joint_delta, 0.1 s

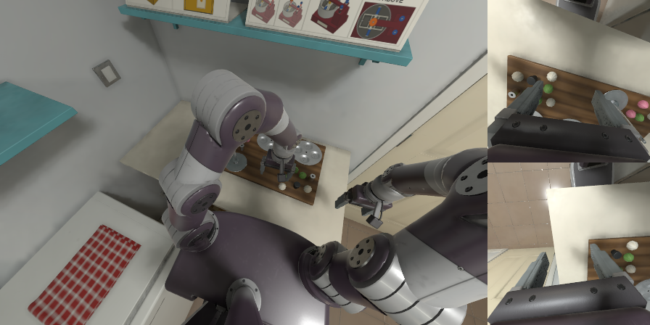R joints 24 -1 18 131 0 32 -25, 292 -292 190, 0 0 -100, -1 100 0, 80. L joints -34 20 7 116 0 37 34, 350 -5 184, 0 0 -100, -1 100 0, 94. Torso joints 782. Base. Head 18 57. Camera 8 18 765, 51 16 -84, 30 -95 0

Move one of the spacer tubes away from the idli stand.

R432511511496542474476462 L550463512544492471471500 B500500500
